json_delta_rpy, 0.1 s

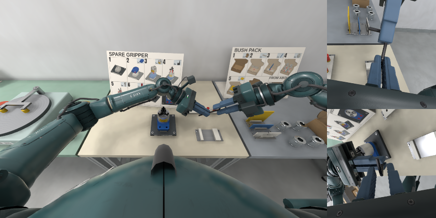R 391 -213 1029, 22 67 -71, -23 -67 -71, 22. L 400 -177 998, -30 -87 -40, -95 33 -1, 5. Base. Head 0 48. Camera 108 0 1345, 67 0 -74, 0 -100 0

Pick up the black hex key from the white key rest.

{"right": {"position": {"x": 0.7, "y": 2.6, "z": -2.8}}, "left": {"grip": 0.00}}
